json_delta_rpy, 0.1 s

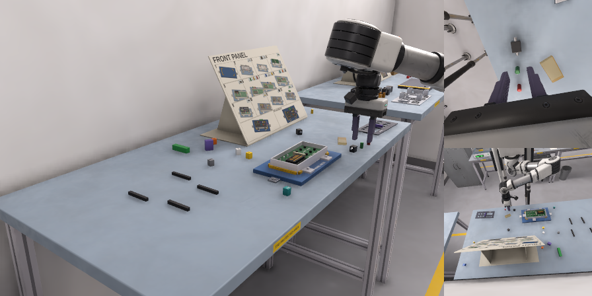R 525 -80 35, -1 0 -100, 100 -2 -1, 34. Base. Camera 166 1105 416, 57 -75 -34, -80 -60 0

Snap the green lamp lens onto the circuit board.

{"arm": {"position": {"x": 0.3, "y": 0.0, "z": -2.8}}}
